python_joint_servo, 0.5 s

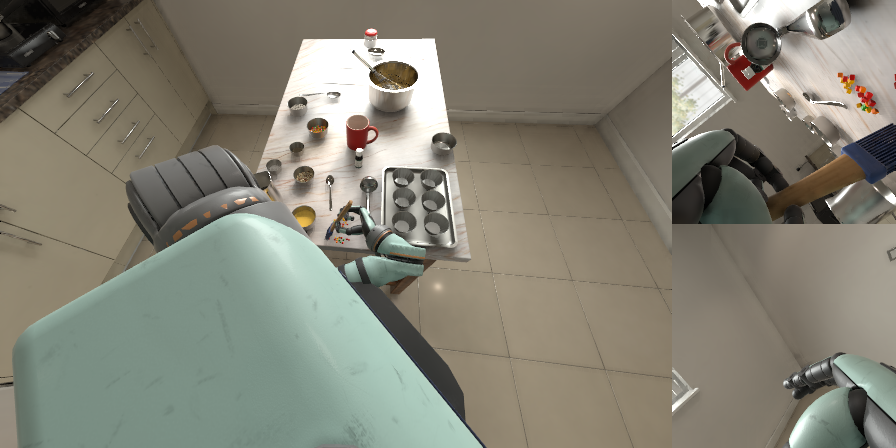R joints 122 51 -76 111 -152 79 -34, 495 52 1396, 50 83 -25, 84 -53 -8, 81, tips 13 -10 103, 18 89 104, 3 90 105. L joints -9 -4 -28 113 -29 -154 60, 217 286 913, -63 76 -19, -77 -63 4, 6, tips 15 -25 91, 15 -50 91, 5 -37 55. Torso joints 306. Head 52 60. Camera 65 52 1416, 25 39 -89, 78 -62 -5
right.servo_j([2.121, 0.896, -1.322, 1.941, -2.645, 1.377, -0.601])
right.gripper.move(0.081)
right.move_thumb(0.013, -0.010, 0.103)
right.move_index(0.018, 0.089, 0.104)
right.move_middle(0.003, 0.090, 0.105)
left.servo_j([-0.165, -0.075, -0.488, 1.971, -0.508, -2.690, 1.055])
left.gripper.move(0.006)
left.move_thumb(0.015, -0.025, 0.091)
left.move_index(0.015, -0.050, 0.091)
left.move_middle(0.005, -0.037, 0.055)
torso.move(0.306)
head.move(0.900, 1.052)

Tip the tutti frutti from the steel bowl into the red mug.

right.servo_j([2.120, 0.896, -1.322, 1.942, -2.646, 1.377, -0.600])
left.servo_j([-0.137, -0.079, -0.495, 1.945, -0.459, -2.743, 1.102])
left.gripper.move(0.000)
left.move_thumb(0.015, -0.030, 0.089)
left.move_index(0.015, -0.047, 0.090)
left.move_middle(0.005, -0.037, 0.054)
head.move(0.899, 1.050)
